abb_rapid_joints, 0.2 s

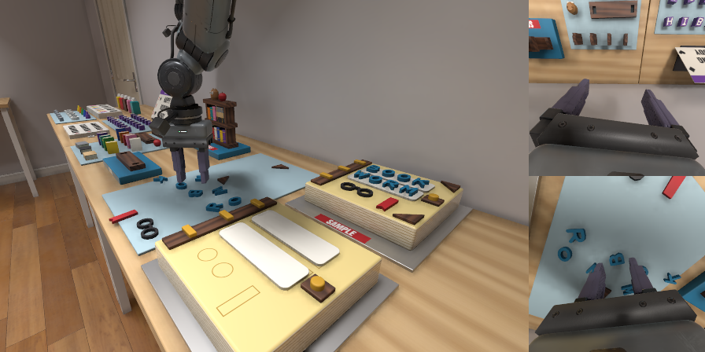R joints 60 54 -117 121 -50 -40 92, 225 -245 54, 0 0 -100, -82 58 0, 43. L joints -48 129 19 110 -49 12 138, 429 405 267, 0 0 -100, 0 100 0, 94. Torso joints 772. Base. Camera 89 -811 287, 45 80 -39, 87 -50 -1
T_ROB_R: MoveAbsJ [59.8,54.2,-116.7,121.3,-50.2,-40.0,91.8], vmax, fine, tool0;
T_ROB_R: g_MoveTo 43.5;
T_ROB_L: MoveAbsJ [-48.1,128.8,18.9,110.4,-48.6,11.8,137.6], vmax, fine, tool0;
T_ROB_L: g_MoveTo 94.0;
Set_torso [771.8];
Set_base [0.0,0.0,0.0];

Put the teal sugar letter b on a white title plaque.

T_ROB_R: MoveAbsJ [57.9,53.4,-117.0,118.3,-46.9,-40.0,88.7], vmax, fine, tool0;
